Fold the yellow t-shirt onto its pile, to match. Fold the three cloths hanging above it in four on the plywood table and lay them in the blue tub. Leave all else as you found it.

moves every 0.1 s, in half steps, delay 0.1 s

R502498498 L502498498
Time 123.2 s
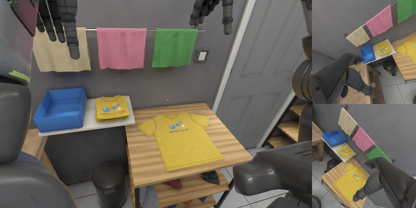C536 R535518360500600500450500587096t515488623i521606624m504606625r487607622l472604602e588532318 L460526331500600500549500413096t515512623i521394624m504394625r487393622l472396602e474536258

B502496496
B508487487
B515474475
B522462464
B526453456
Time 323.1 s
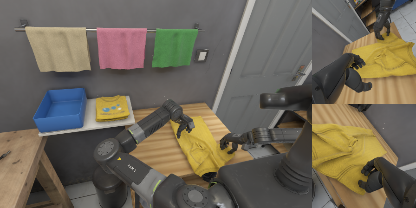C536 R612681397500600500436500577022t516529624i521566625m505565625r488561621l473563609e704614364 L547654400500600500423500436060t515491624i521416625m504416625r488416621l472413609e468626339

R514500502
R514500502
R514500502
R516500503
R516500503500502500500
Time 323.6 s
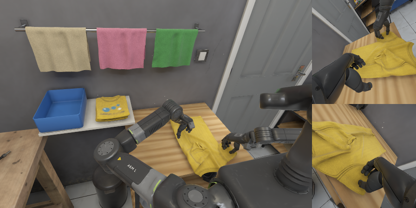C536 R615680398500600500436500577022t516529624i521566625m505566625r488561621l473563609e706613361 L547654400500600500423500436060t515491624i521416625m504416625r488416621l472413609e468626339

R516500503
R515500505
R513500504
R512500502
R508500499
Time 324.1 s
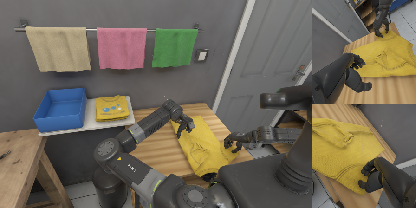C536 R619680399500600500437500577022t516529624i521566625m505566625r488561621l473563609e708613358 L547654400500600500423500436060t515491624i521416625m504416625r488416621l472413609e468626339

hold
hold
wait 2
R498484500500498500500 L505498495500502500500t500494500i500505500m500505500r500505500l500505500
R495464503500494500500t499497500i500502500m499501500r500504500l500504500 L514498490500504500500t500489500i500510500m500511500r500511500l500511500
R492444511502486500500t499496500i500503500m499503500r500508500l500508500 L529498487500508500500t500496500i500502500m500501500r500505500l500506500
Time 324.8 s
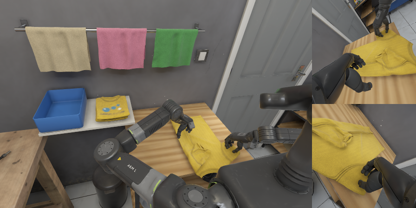C536 R619679399500600500436500577023t515528624i521566625m505566625r488561621l473563609e709612357 L548654400500600500422500437055t515488624i521418625m504418625r488418622l472416609e469626340

R486434522502480500500t500496500i500503500m500504500r500509500l500509500 L542498483500510500500t501487498i500506499m500503499r500505500l500505500
R480444541500474500500 L558500484500512500500t500498500i500504500m500504500r500503500l500503500e527496531
R475460560500470500500 L569502488500512500500t500497500m500505500r500504500l500504500
R475474573500472500500 L572504495500510500500i500503501m500504501
R474480575500474500500 L570504496500508500500t500491499i500504500m500501500
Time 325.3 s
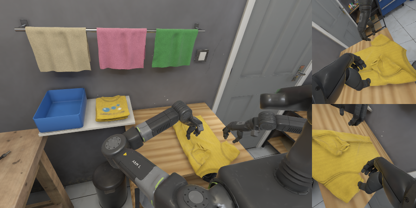C536 R615666410500600500421500562030t515524624i521569625m504570625r488570621l473572609e704609364 L562655397500600500417500445039t515480624i521426625m504426625r488427622l472425609e477626348

R474484575500474500500e458490551 L568506496500508500500t500499500i500501500m500502500
R474486575502474500500 L567506498502508500500
R472488576502474500500 L571508499502506498500
R472494574500474500500 L575510501500506498500
R473496572502474500500 L577510504500508500500
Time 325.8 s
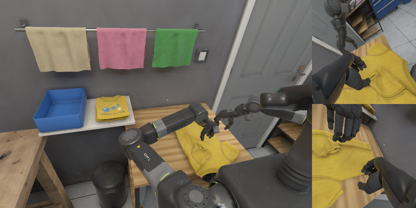C536 R608663430500600500409500542031t515524624i521569625m504570625r488570621l473572609e692608378 L581657397500600500413500450035t515478624i521428626m504428625r488427622l472425609e491627358

R473500570502474500500 L578510506500510500500
R474506566502476500500 L578510506500508500500
R474508566502478500500e429512544 L580512508500508500500
R474512562502478500500 L577512510502508500500
R475514560502478500500 L577516510502508500500e572494519
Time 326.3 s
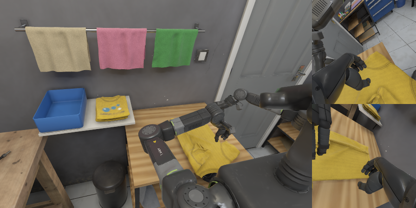C536 R602665447499600500403499523031t515524624i521569625m504570625r488570621l473572609e678612387 L600660399499600499410499457035t515478624i521428626m504428625r488427622l472425609e506628364

R476520555502478500500 L576520508500508500500e568480518
R477524549502480502500 L576526508500506500500e566468518
R482532533502480500500 L566536508502506500500e561476513
R486536520502480500500 L556546506502506500500e556500504
R491532506502486500500 L538544503500504498500e541518497
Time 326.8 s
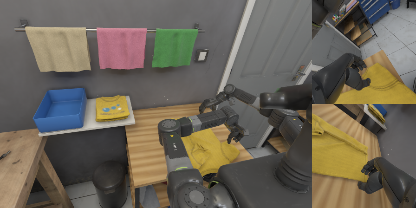C536 R596671461498600500400498503031t515524624i521569625m504570625r488570621l473572609e657617395 L620668402498600499407498463035t515478624i521428626m504428625r488427622l472425609e524623369

R494524499502492500500 L520536500500502498500
R498512498 L506520499
R498502498 L502506498
R498496498500500498500
hold
